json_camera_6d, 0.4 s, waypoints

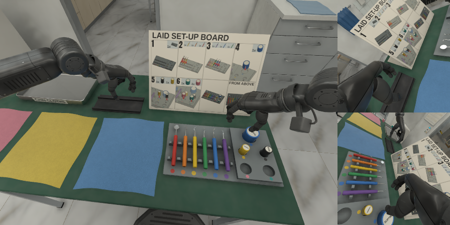R 231 34 495, 0 62 78, -78 -49 39, 52, tips 15 13 124, 24 80 125, 6 81 125, -10 40 66, -22 39 60. L -168 -74 588, 1 63 78, -66 59 -47, 51, tips 15 -14 125, 24 -80 126, 7 -80 125, -10 -40 66, -21 -39 60. Base. Head 6 49. Camera 517, -1 -62 -78
{"right": {"position": [0.231, 0.034, 0.495], "rotation": [-0.627, 0.612, -0.482, -0.779, -0.490, 0.391], "gripper": 0.052, "thumb": [0.015, 0.013, 0.124], "index": [0.024, 0.080, 0.125], "middle": [0.006, 0.081, 0.125], "ring": [-0.010, 0.040, 0.066], "little": [-0.022, 0.039, 0.060]}, "left": {"position": [-0.168, -0.074, 0.588], "rotation": [0.753, 0.511, -0.415, -0.658, 0.590, -0.468], "gripper": 0.051, "thumb": [0.015, -0.014, 0.125], "index": [0.024, -0.080, 0.126], "middle": [0.007, -0.080, 0.125], "ring": [-0.010, -0.040, 0.066], "little": [-0.021, -0.039, 0.060]}, "base": [0.000, 0.000, 0.000], "head": [0.098, 0.850]}

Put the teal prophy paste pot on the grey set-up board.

{"right": {"position": [0.228, 0.033, 0.495], "rotation": [-0.627, 0.612, -0.482, -0.779, -0.489, 0.393], "gripper": 0.052, "thumb": [0.015, 0.013, 0.124], "index": [0.024, 0.080, 0.125], "middle": [0.006, 0.080, 0.125], "ring": [-0.010, 0.040, 0.066], "little": [-0.021, 0.039, 0.060]}, "left": {"position": [-0.171, -0.074, 0.589], "rotation": [0.753, 0.510, -0.416, -0.658, 0.590, -0.468], "gripper": 0.051, "thumb": [0.015, -0.014, 0.125], "index": [0.024, -0.080, 0.126], "middle": [0.007, -0.080, 0.125], "ring": [-0.010, -0.040, 0.066], "little": [-0.021, -0.039, 0.060]}, "base": [0.005, 0.055, 0.021], "head": [0.101, 0.849]}
